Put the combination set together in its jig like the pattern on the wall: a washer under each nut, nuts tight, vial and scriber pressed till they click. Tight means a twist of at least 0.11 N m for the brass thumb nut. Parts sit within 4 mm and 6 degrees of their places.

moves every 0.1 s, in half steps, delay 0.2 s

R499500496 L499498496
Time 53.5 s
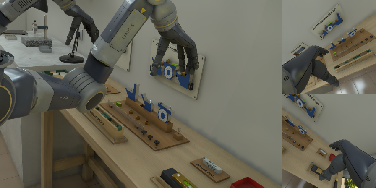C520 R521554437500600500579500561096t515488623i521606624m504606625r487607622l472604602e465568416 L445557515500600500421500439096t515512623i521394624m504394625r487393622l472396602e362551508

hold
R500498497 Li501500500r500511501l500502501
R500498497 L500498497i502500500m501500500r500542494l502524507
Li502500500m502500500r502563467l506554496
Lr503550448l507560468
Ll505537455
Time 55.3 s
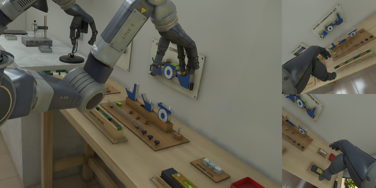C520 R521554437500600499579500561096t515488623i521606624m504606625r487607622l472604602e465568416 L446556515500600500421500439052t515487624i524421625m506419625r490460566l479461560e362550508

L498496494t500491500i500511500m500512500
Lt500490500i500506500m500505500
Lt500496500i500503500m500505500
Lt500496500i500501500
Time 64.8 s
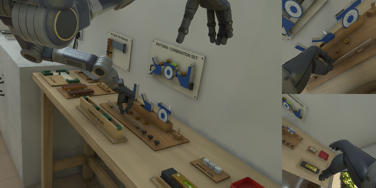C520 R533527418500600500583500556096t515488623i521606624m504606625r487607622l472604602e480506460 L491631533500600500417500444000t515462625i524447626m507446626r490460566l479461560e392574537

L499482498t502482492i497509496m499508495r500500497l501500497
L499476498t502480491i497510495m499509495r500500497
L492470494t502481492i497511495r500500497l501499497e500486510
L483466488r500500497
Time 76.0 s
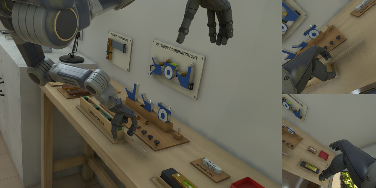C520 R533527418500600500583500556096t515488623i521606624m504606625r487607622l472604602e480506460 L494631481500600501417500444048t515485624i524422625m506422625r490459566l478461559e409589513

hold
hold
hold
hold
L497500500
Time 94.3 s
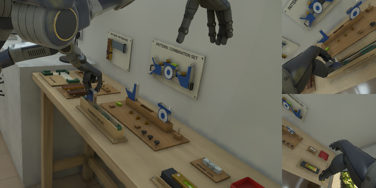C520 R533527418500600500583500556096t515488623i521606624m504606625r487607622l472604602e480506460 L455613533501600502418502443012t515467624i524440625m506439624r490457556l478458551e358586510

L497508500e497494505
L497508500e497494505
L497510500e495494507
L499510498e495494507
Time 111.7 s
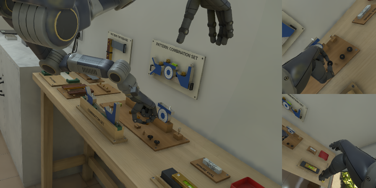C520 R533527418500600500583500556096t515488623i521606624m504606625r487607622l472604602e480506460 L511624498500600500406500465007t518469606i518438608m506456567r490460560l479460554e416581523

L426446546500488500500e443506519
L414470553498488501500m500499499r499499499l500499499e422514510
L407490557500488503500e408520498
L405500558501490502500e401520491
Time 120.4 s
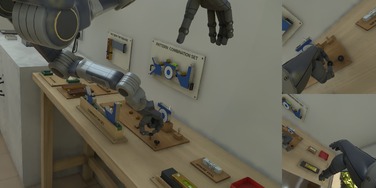C520 R533527418500600500583500556096t515488623i521606624m504606625r487607622l472604602e480506460 L519631488500600500417500444007t517470607i518438608m507456569r490460561l479461555e428580513

L481404505m500500497r499499498l500499499e511476522
L468402508501500502500e502480524
L452410511e490490526
L429434517e468506527
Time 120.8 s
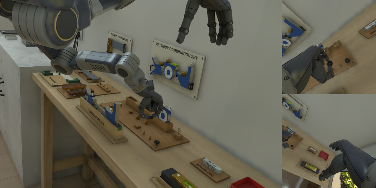C520 R533527418500600500583500556096t515488623i521606624m504606625r487607622l472604602e480505460 L516613489500600500417500444007t517470607i518438609m507456565r490459558l479460553e429577517

L411460524m500499500r500498499l500499499e444518526
L401482528e423528520
L399500529e410536510
L406524528e401538499
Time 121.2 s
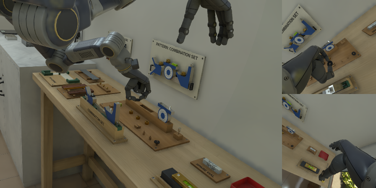C520 R533527418500600500583500556096t515488623i521606624m504606625r487607622l472604602e480505460 L500601493500600500417501444008t517470607i518438609m507456565r490458557l478459552e422578523

L420540522e400536489
L446540511e422526484
L470532504e451514488
L488520502
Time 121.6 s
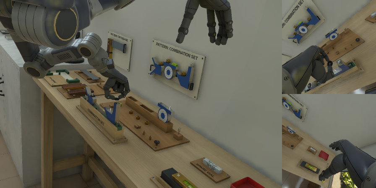C520 R533527418500600500583500556096t515488623i521606624m504606625r487607622l472604602e480506460 L482606499500600500417500444008t517470607i518438609m507455565r490457557l478458552e401586523

hold
L499500498
hold
hold
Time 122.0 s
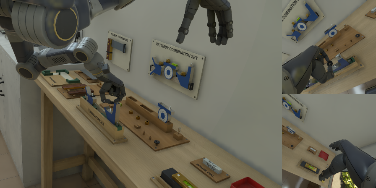C520 R533527418500600500583500556096t515488623i521606624m504606625r487607622l472604602e480506460 L479609499500600500417500444008t517470607i518438609m507455565r490457557l478458552e394588521

L497504497
L496508495
L496510495
L496510495
L496510495
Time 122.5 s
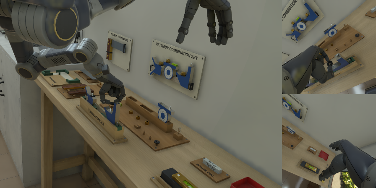C520 R533527418500600500583500556096t515488623i521606624m504606625r487607622l472604602e480506460 L479610499500600500417500444008t517470607i518438609m507455565r490457557l478458552e394588521

L497510497
L497510497
L499510498
L499510498
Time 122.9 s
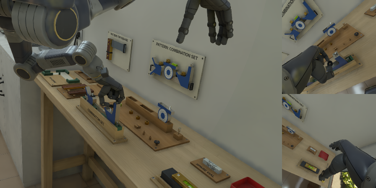C520 R533527418500600500583500556096t515488623i521606624m504606625r487607622l472604602e480506460 L479613498500600500417500444008t517470607i518438609m507455565r490457557l478458552e392588520

L499510498
L499510498
L499510498
L497510500
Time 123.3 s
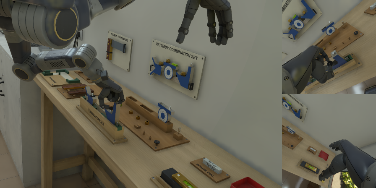C520 R533527418500600500583500556096t515488623i521606624m504606625r487607622l472604602e480506460 L479615498500600500417500444008t517470607i518438609m507455565r490457557l478458552e391589519

L497508500
hold
hold
hold
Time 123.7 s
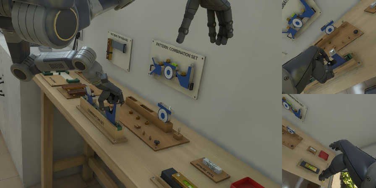C520 R533527418500600500583500556096t515488623i521606624m504606625r487607622l472604602e480506460 L479618498500600500417500444008t517470607i518438609m507455565r490457557l478458552e390589519

L499498498t500499499i500502499
L499496498t500501500i500499500
Lt500502500i500498500
L499494498t500504501i500497500
L499484498t499506500i499492499m500501504r500500502l500501502
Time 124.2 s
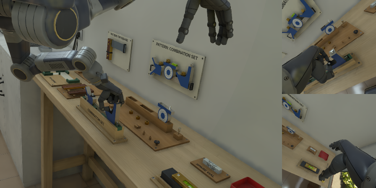C520 R533527418500600500583500556096t515488623i521606624m504606625r487607622l472604602e480506460 L479617498500600500417500444008t517470607i518438608m507455565r490457557l478458552e390589519

L499472498m500501506r500500504l501503503
L499468498t500502499m500500506r500500504l501502504
L499470498i500499500m500500505r500502506l500500502
L497480500m500500504r500502504l500500502
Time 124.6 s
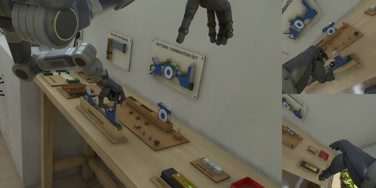C520 R533527418500600500583500556096t515488623i521606624m504606625r487607622l472604602e480506460 L479613498500600500417500444018t517476607i517430608m507456569r490458560l479461554e392589519

Lr500502503l501501502
Lr500500502l501501503
hold
hold
Lt500502504i500497506m499500504
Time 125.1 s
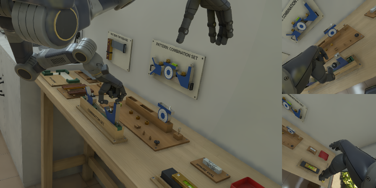C520 R533527418500600500583500556096t515488623i521606624m504606625r487607622l472604602e480506460 L479610498500600500417500444018t517476606i517430608m507456574r490460566l479462558e394588520

Lt501511514i500486515m499495523
Lt502524517i501473516m498472544
Lt501531511i504470508m497449543
Lt498523503i505484502m500446525
Li505495500m503464507
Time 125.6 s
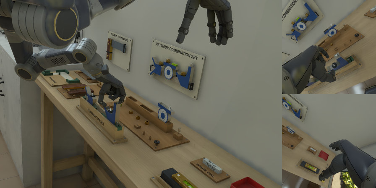C520 R533527418500600500583500556096t515488623i521606624m504606625r487607622l472604602e480506460 L479610498500600500417500444041t518488620i517414623m505450600r490459566l479461559e394588520

Lt497505499i503498500m503484500
hold
hold
L503494510502508499500t500497501i501501500m500501500
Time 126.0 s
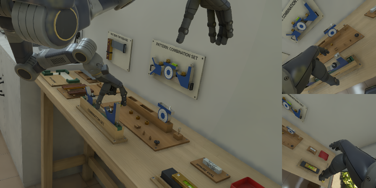C520 R533527418500600500583500556096t515488623i521606624m504606625r487607622l472604602e480506460 L479610498500600500417500444096t516510623i523396625m506395626r490459566l479461559e394588520

L510488525502516499500t500484502i501509501m500510500
L517484543500526500500t500483501i500513501m500512500e490472542
L522486552498536501500t500487500i500513500m500512500
L521492550500544500500t500490500i500511500m500512500
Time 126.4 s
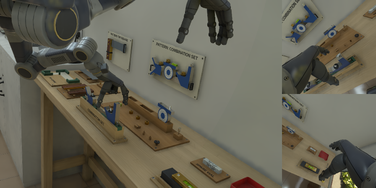C520 R533527418500600500583500556096t515488623i521606624m504606625r487607622l472604602e480506460 L480609501500600501414501449094t515507624i524398625m506397625r490459566l479461559e393587522

L519496544500550500500t500486500i500511500m500512500
L521498547500552500500t500485500i500512500m500512500
L523498556499550498500t500488500i500512500m500512500
L526498559499550498500t500491500i500512500m500512500
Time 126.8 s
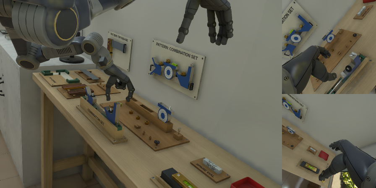C520 R533527418500600500583500556096t515488623i521606624m504606625r487607622l472604602e480506460 L485607511499600501402499478059t515489625i524415626m506414625r490459566l479461559e389579532

L527498561499550498500t500502500i500504500m500505500
L526498556500552500500t500497499i500503499m500502499r500500499l500499500
L522500552500552500500t500498500i500504500m500504500r500501500
L520504546500552497500t500498500i500502500m500502500e541468518
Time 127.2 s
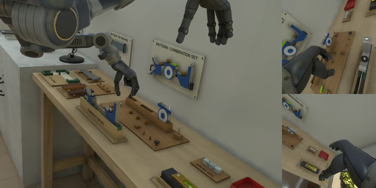C520 R533527418500600500583500556096t515488623i521606624m504606625r487607622l472604602e480506460 L491607525499600500401499516034t515477625i524429626m506428626r490459566l479461559e390569541

L518514540500552497500t500495499i500503500m500504499r500500498l500500498
L518534537502552499500t500499500i500501500m500501500r500499500l500500501
L517554536500550500500t500496499i500503499m500502499r500500499l501500500
L514558530500548500500t500501500i500501500m500501500r500500501l500500501
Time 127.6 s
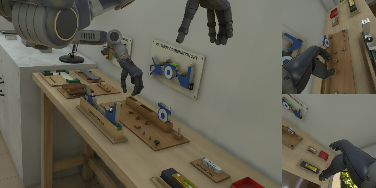C520 R533527418500600500583500556096t515488623i521606624m504606625r487607622l472604602e480505460 L496609536500600500415500552029t515475624i524431625m506430625r490460566l479461559e398562545

L509554521502544499500t500498500i500501500
L503542510502530499500t500495499i500502500m500502500r500500498l500500498
L498526504502514499500t500501501i500500501m500501501r500500501l500500501
L497512500r500500501
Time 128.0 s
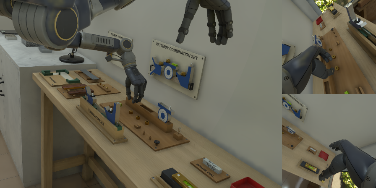C520 R533527418500600500583500556096t515488623i521606624m504606625r487607622l472604602e480505460 L499621543500600500438500579025t515473624i524433625m506432625r490460566l478461559e413561542

Li500499500
hold
hold
L499508498l501500500
